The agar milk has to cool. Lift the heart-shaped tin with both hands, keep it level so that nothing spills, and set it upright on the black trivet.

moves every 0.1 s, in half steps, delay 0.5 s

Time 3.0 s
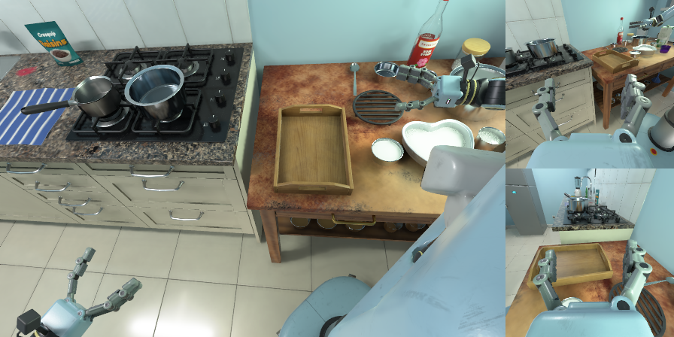C556 R586636399404506529528492596104e668581327 L417636288550507586585513449104e454602206

hold
R497500495499496498500
R492502488499490494500
R493512481499482485500
R500522478497476477500
R508532476497470468500
R513536478497466459500
R514536479497464454500
R511530481499462454500
R510526479501462454500
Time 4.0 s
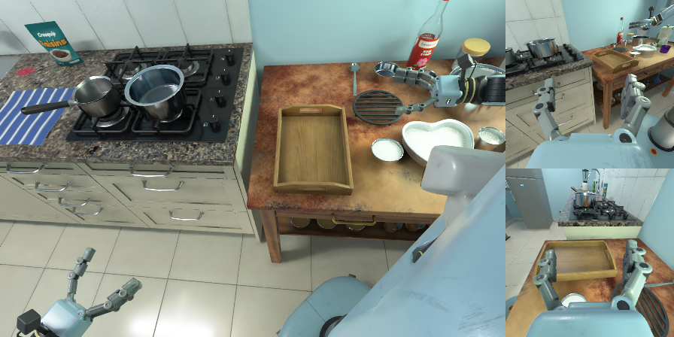C556 R585637396403514520519491598104e668580328 L417636288550507586585513449104e454602206

R510524475503462453500
R511522474504466455500
R515520477503474458500
R518516486502482465500
R519510497505490475500
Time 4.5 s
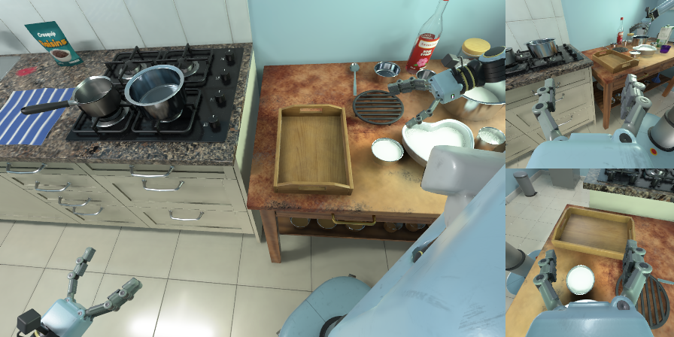C556 R588646391413549490484492598104e667575336 L417636288550507586585513449104e454602206

R515506503503494485500
hold
hold
hold
R500504500 L500504500
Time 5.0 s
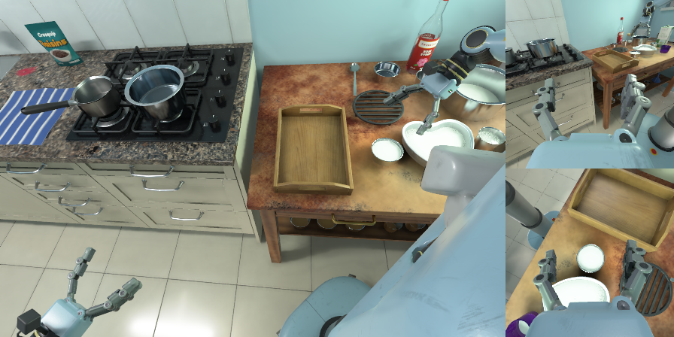C556 R591652386440576474460500592104e665574340 L417636288550507586585513449104e454602206

R500516500e502514499 L500514500e500516500
R500532500e503528501 L500530500e501534497
R499546498e503542501 L502546499e501546497
R500554500e496554497 L500554500e500548504
R500556500e495556496 L500556500e499548507
R500550500e499550498 L500550500e499546503
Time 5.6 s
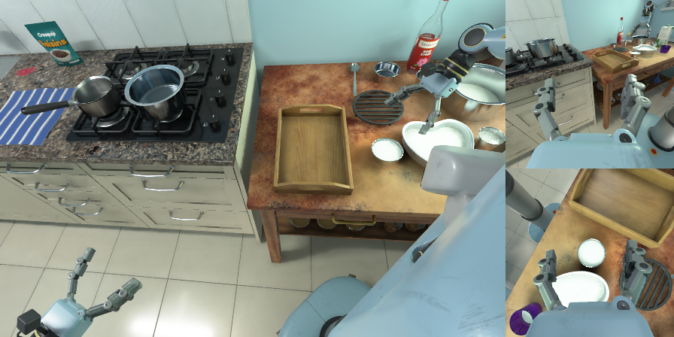C556 R593653386444579474459500591104e665574341 L417637288550507586585513449104e454602207

R500544500e501542502 L502544499e499544498
R500544500e501540502 L501544497e499544498
R499544498e501540502 L499544498e499544498
R499540498e504536503 L500540500e500544496
R500530500e507520510 L500528500e501542488
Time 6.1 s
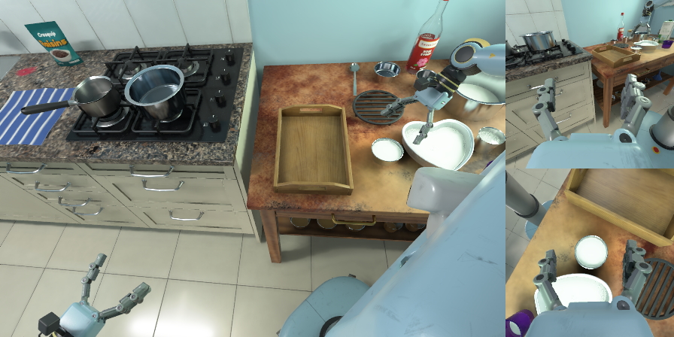C556 R593665386444579474459500591104e664586340 L417649288550507586585513449104e454613207

L500514500
hold
hold
hold
R500502500
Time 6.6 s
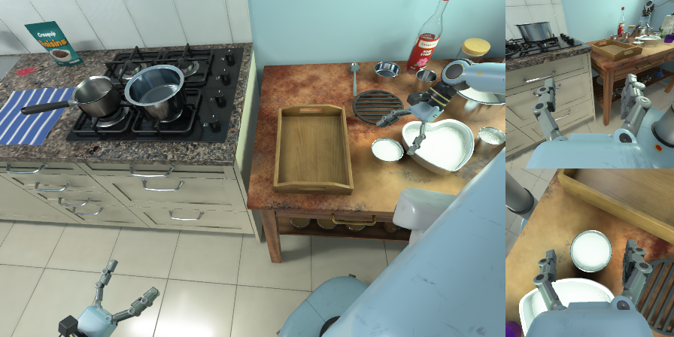C556 R593676386444579474459500591104e664597340 L417660288550507586585513449104e454625207

R500502500
R499510498
R494520496
R491528496
R491530496
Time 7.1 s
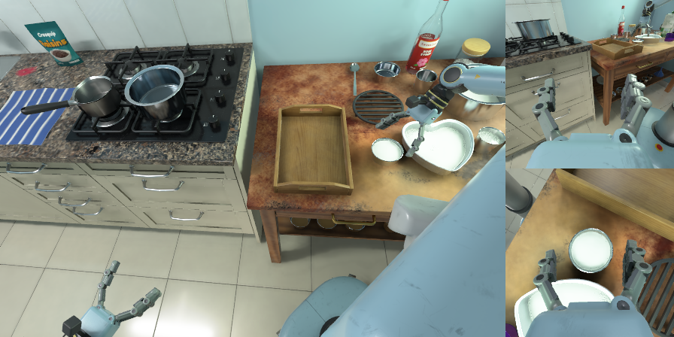C556 R593678386444579474459500591104e665598341 L417662288550507586585513449104e454628206

R491530496502500499500
R491530496
R491530496
R494528496
R495518498
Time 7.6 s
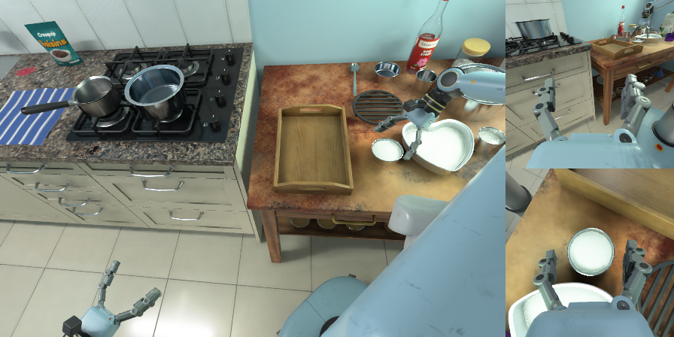C556 R592682386444579474459500591104e663604339 L417662288550507586585513449104e454628206

hold
hold
R502500499500502500484
hold
R499500498500500500500
